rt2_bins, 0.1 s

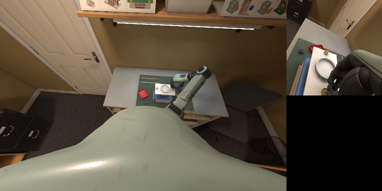R 576 -260 203, 0 0 -100, 46 89 0, 15, tips 19 39 148, 31 72 150, 8 74 149, -14 52 68. Camera 95 3 915, 47 2 -88, 4 -100 0

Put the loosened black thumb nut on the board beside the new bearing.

0 125 123 131 128 128 120 254 128 128 128 128 128 128 128 128 128 128 128 128
